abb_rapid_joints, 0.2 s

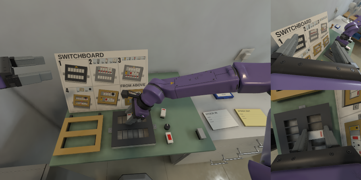R joints 119 33 57 121 105 42 -33, 396 10 52, 0 50 -87, 100 2 1, 44. L joints 157 105 51 123 111 66 -49, 455 279 310, 55 -78 -29, -81 -58 2, 94. Torso joints 741. Base. Camera 126 -5 555, 66 -4 -75, -6 -100 0
T_ROB_R: MoveAbsJ [119.3,33.5,56.6,120.6,105.2,41.9,-33.3], vmax, fine, tool0;
T_ROB_R: g_MoveTo 43.7;
T_ROB_L: MoveAbsJ [157.0,105.1,51.2,122.7,111.0,65.7,-48.7], vmax, fine, tool0;
T_ROB_L: g_MoveTo 94.0;
Set_torso [741.5];
Set_base [0.0,0.0,0.0];

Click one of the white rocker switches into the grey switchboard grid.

T_ROB_R: MoveAbsJ [118.9,33.1,56.4,120.3,105.0,41.8,-33.3], vmax, fine, tool0;
T_ROB_R: g_MoveTo 33.7;
T_ROB_L: MoveAbsJ [157.1,104.7,51.0,122.4,111.2,65.5,-48.8], vmax, fine, tool0;
